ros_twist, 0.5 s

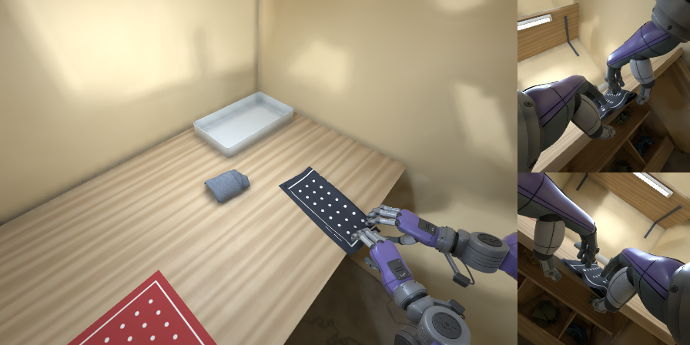R 360 -64 12, 60 24 -76, 71 28 65, 50, tips 15 14 124, 21 79 125, 4 79 125, -13 79 122. L 342 5 11, 61 -20 -77, -73 24 -64, 50, tips 15 -15 125, 21 -80 126, 4 -79 125, -13 -80 121. Base. Camera 280 409 596, 56 -41 -72, -57 -82 2

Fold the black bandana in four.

right_twist: {linear: {x: 0.059, y: 0.010, z: -0.026}, angular: {x: -0.01, y: 0.00, z: -0.03}}
right_gripper: {position: 0.043}
right_thumb: {thumb_x: 0.000, thumb_y: 0.009, thumb_z: 0.000}
right_index: {index_x: 0.000, index_y: -0.007, index_z: 0.000}
right_middle: {middle_x: 0.000, middle_y: -0.008, middle_z: 0.000}
right_ring: {ring_x: 0.000, ring_y: -0.008, ring_z: 0.000}
left_twist: {linear: {x: 0.058, y: 0.013, z: -0.027}, angular: {x: -0.01, y: -0.01, z: -0.03}}
left_gripper: {position: 0.043}
left_thumb: {thumb_x: 0.000, thumb_y: -0.008, thumb_z: 0.000}
left_index: {index_x: 0.000, index_y: 0.008, index_z: 0.001}
left_middle: {middle_x: 0.000, middle_y: 0.008, middle_z: 0.000}
left_ring: {ring_x: 0.000, ring_y: 0.008, ring_z: 0.000}
cmd_vel: {linear: {x: 0.000, y: 0.000}, angular: {z: 0.000}}
